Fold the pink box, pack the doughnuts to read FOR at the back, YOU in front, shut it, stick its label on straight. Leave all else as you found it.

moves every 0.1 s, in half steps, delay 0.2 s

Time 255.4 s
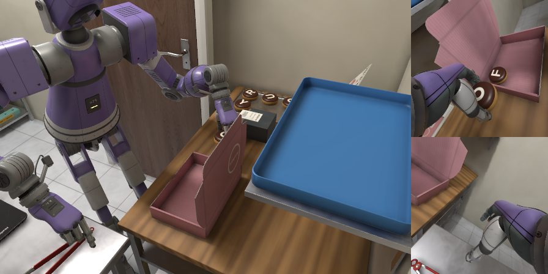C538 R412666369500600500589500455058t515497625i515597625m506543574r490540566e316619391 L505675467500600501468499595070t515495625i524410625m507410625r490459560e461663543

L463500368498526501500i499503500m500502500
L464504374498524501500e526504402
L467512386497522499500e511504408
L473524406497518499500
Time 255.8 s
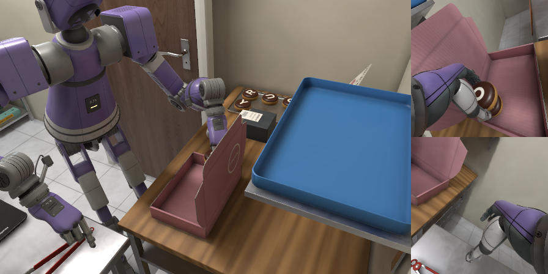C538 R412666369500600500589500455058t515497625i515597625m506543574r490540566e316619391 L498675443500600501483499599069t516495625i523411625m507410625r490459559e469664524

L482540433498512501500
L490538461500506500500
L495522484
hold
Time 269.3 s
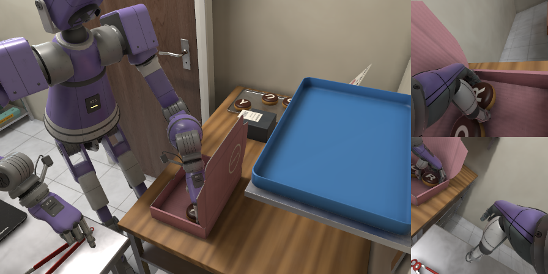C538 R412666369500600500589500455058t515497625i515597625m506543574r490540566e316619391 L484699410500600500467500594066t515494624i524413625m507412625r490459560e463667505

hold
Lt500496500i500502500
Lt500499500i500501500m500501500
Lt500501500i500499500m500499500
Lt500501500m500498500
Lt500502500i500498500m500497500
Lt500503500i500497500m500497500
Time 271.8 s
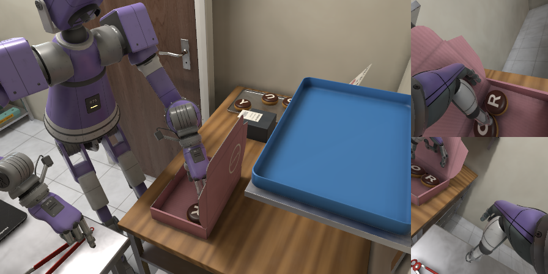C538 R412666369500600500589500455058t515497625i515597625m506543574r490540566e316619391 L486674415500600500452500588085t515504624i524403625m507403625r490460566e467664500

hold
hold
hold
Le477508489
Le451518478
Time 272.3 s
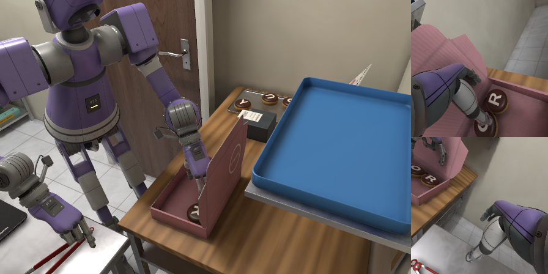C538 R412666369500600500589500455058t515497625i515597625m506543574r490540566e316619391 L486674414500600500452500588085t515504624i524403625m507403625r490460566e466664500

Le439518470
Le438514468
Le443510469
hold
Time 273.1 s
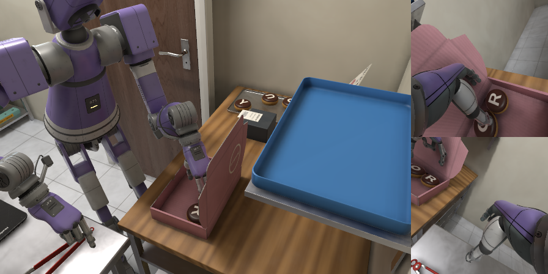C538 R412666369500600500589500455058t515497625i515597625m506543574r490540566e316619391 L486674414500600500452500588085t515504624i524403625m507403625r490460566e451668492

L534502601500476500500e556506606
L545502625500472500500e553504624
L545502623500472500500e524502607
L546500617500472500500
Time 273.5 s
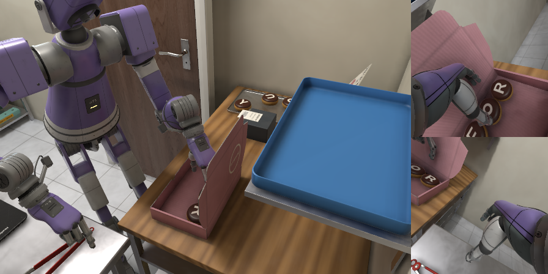C538 R412666369500600500589500455058t515497625i515597625m506543574r490540566e316619391 L493674434500600500439500580085t515504624i524403625m507403625r490460566e459669509

L550500619501470502500
L551502621503472501500
L553502627503472501500
L549502629502472499500
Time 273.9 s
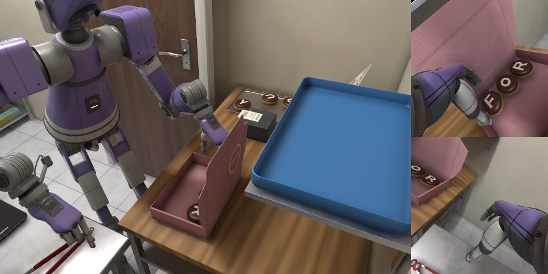C538 R412666369500600500589500455058t515497625i515597625m506543574r490540566e316619391 L503675459500600500425500566085t515504624i524403625m507403625r490460566e458669528

L547500633500470500500
L543502631502472499500
L542502632502472499500
L539502636502472499500e455486553
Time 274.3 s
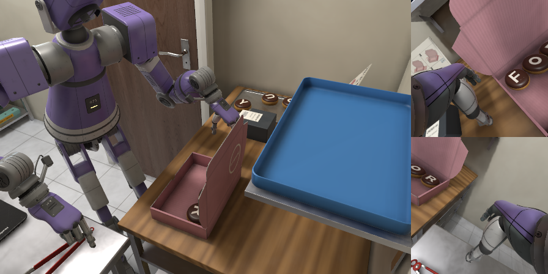C538 R412666369500600500589500455058t515497625i515597625m506543574r490540566e316619391 L513675486500600500413500549085t515504624i524403625m507403625r490460566e452666545

L535502636502470499500
L532502635500470500500
L527500631500472500500
L525502628503472501500
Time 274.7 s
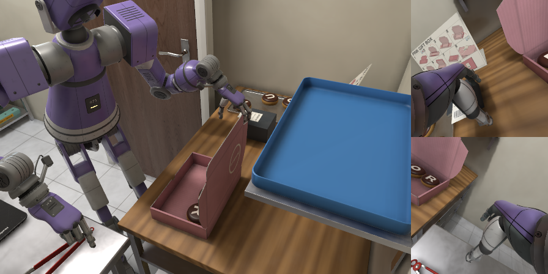C538 R412666369500600500589500455058t515497625i515597625m506543574r490540566e316619391 L520675514500600499404500530085t515504624i524403625m507403625r490460566e442663555

L527502627503472501500
L528502626502470499500
L528500626502470499500
L528506621502472499500
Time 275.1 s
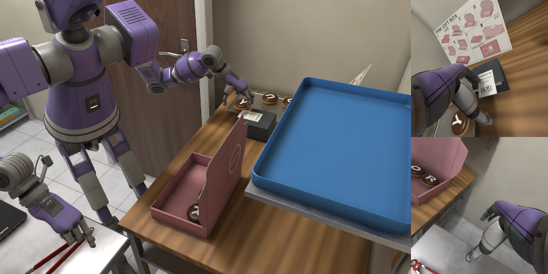C538 R412666369500600500589500455058t515497625i515597625m506543574r490540566e316619391 L525675538500600500401500512085t515504624i524403625m507403625r490460566e438660561

L530514618502472499500
L527536594502478499500
L519552568502484499500
L509540534
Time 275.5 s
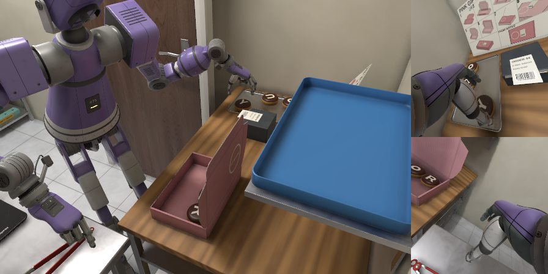C538 R412666369500600500589500455058t515497625i515597625m506543574r490540566e316619391 L531680563500600500400500492085t515504624i524403625m507403625r490460566e438658564

hold
L502500499500500500500
hold
hold
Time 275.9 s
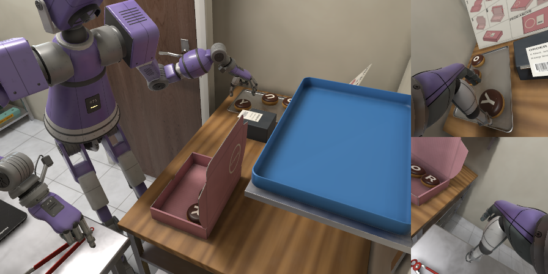C538 R412666369500600500589500455058t515497625i515597625m506543574r490540566e316619391 L532683566500600500401500490085t515504624i524403625m507403625r490460566e437659563

L502524499
L503548498
L504558500
L504554500
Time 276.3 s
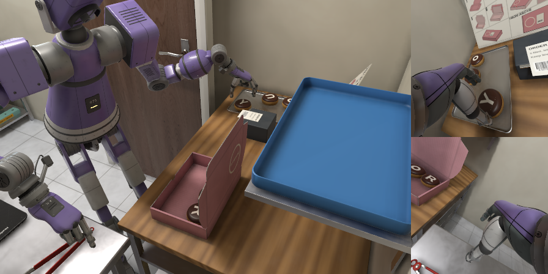C538 R412666369500600500589500455058t515497625i515597625m506543574r490540566e316619391 L533690566500600500401500490085t515504624i524403625m507403625r490460566e437660562

L503546501
L500536500
L500520500
hold
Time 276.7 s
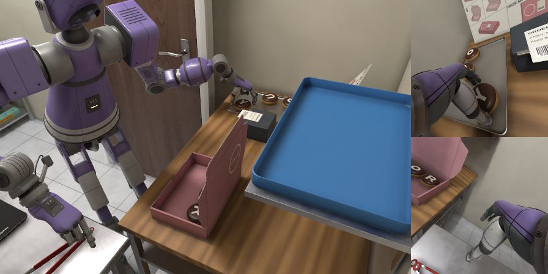C538 R412666369500600500589500455058t515497625i515597625m506543574r490540566e316619391 L533698566500600500401500490085t515504624i524403625m507403625r490460566e436661559

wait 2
Lt500493500i500506500m500505500
Li500510500m500511500
Lt500493500i500505500m500505500
Lt500498500i500501500m499500500
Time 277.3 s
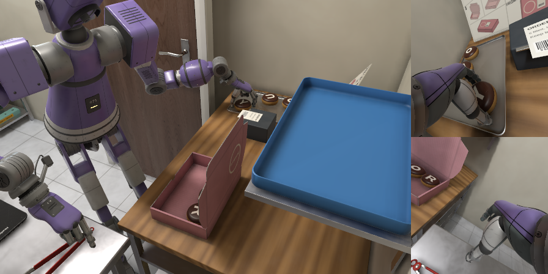C538 R412666369500600500589500455058t515497625i515597625m506543574r490540566e316619391 L533699566500600500401500490078t515500624i524407625m506406625r490460566e436662559

Lt500492501i500501500m500500499r500500499
Li499502500m500502500r500500497
L500484500i499504501m500503500
L500456500r500500497e508496505
L500432500i500504500r500499498
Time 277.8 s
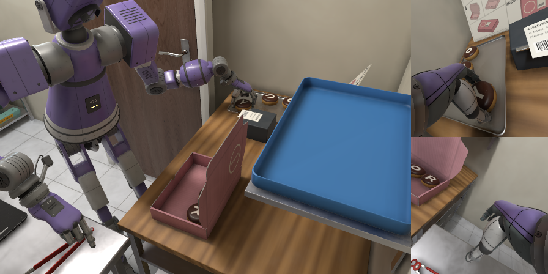C538 R412666369500600500589500455058t515497625i515597625m506543574r490540566e316619391 L533698566500600500401500490073t515497624i524409625m506408625r490460563e436661559

L499426498m500503500r500499498
L495428489501502502500
L490430473501508502500
L480444444500520500500
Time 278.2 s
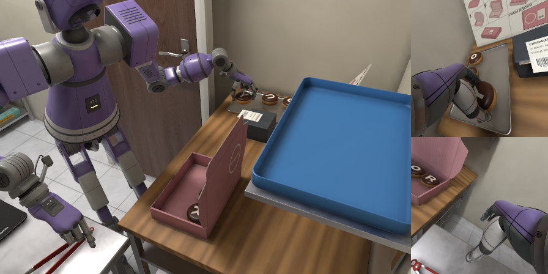C538 R412666369500600500589500455058t515497625i515597625m506543574r490540566e316619391 L533685565500600500401500490072t515497624i524410625m506409625r490459561e438659562

L467468408500534500500
L458488387500542500500
L456498379500546500500
L460500382498544501500
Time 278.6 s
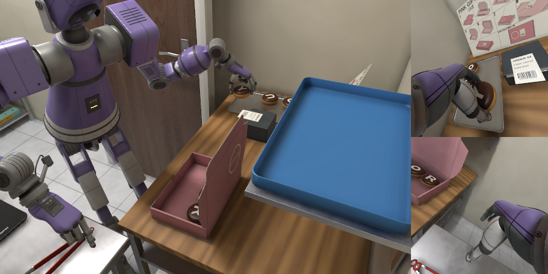C538 R412666369500600500589500455058t515497625i515597625m506543574r490540566e316619391 L528676551500600501400500507071t515496625i524410625m506409625r490459561e436658563

L464502381498544501500
L465502378498544501500
L466500377498544501500e526508484
L466500373498544501500e537510480
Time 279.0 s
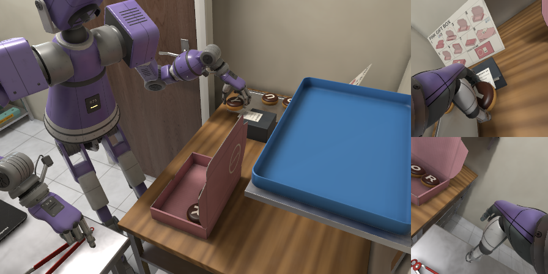C538 R412666369500600500589500455058t515497625i515597625m506543574r490540566e316619391 L518676524500600501409500541071t515496625i524410625m506410625r490459561e436659562

L465500367498544501500e544510475
L460500363498544501500e552510470
L457500362498544501500e557510460
L447502366498544501500e555512452
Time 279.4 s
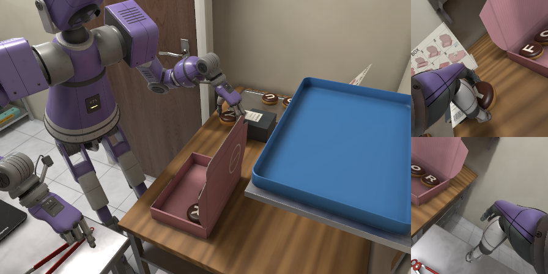C538 R412666369500600500589500455058t515497625i515597625m506543574r490540566e316619391 L512676500500600501424500565070t515495625i524410625m506410625r490459561e445661557

L433500365498544501500e548514444
L420504375498542501500e534516441
L419512392498538501500e518516446
L429526419498532501500e500516462
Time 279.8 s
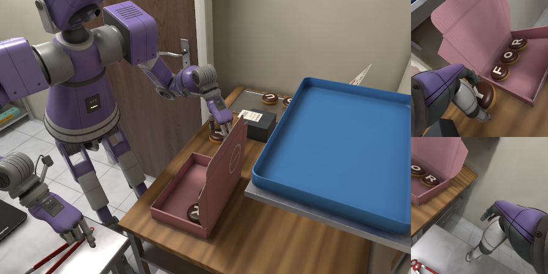C538 R412666369500600500589500455058t515497625i515597625m506543574r490540566e316619391 L499676472500600501448499585070t515495625i524411625m506410625r490459561e455664546

L441540447498524501500
L464538475498514501500
L482522490t500496500i500503501m500502500r500499499
hold
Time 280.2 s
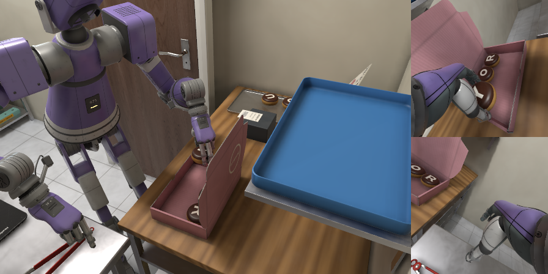C538 R412666369500600500589500455058t515497625i515597625m506543574r490540566e316619391 L485683457500600501467499594070t515495625i524411625m506410625r490459561e453667541

hold
hold
L498520501
L497538502
